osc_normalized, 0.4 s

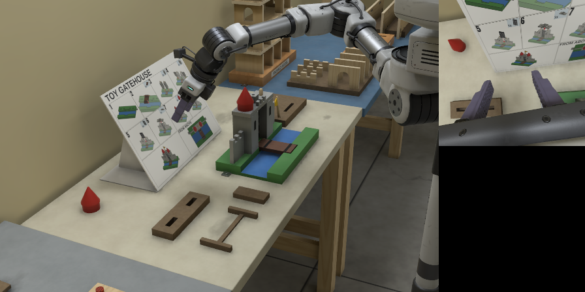R 808 152 217, 47 15 -87, 30 -95 0, 62. Base. Camera -174 1211 839, 56 -69 -45, -79 -62 -4

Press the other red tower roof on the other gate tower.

[0.159, 0.521, -0.205, 0.010, -0.018, 0.081, -0.13, 0.000, 0.000, 0.000]
